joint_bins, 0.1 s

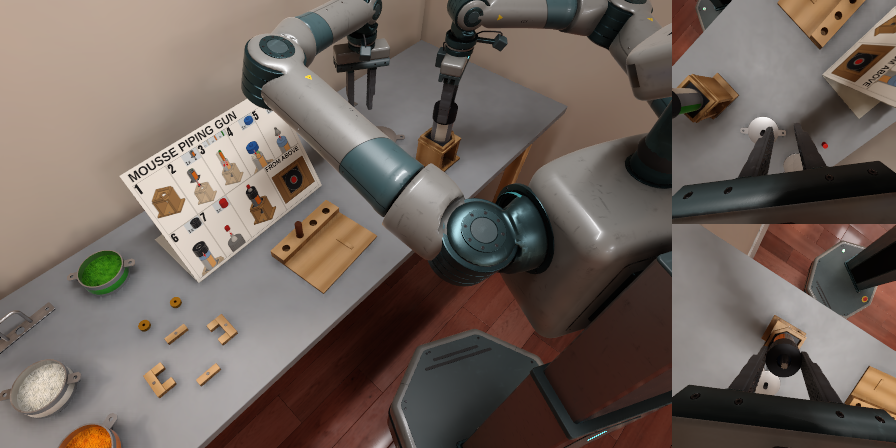R joints 95 15 -84 97 -84 96 -148, 573 6 183, -1 1 -100, -77 64 1, 59. L joints 108 33 -108 87 105 -84 46, 671 205 179, -1 1 -100, 8 100 1, 38. Torso joints 691. Base. Camera -221 516 888, 59 -15 -79, -29 -96 -3

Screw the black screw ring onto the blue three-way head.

128 128 128 127 130 128 159 101 128 128 128 128 128 128 128 75 128 128 128 128
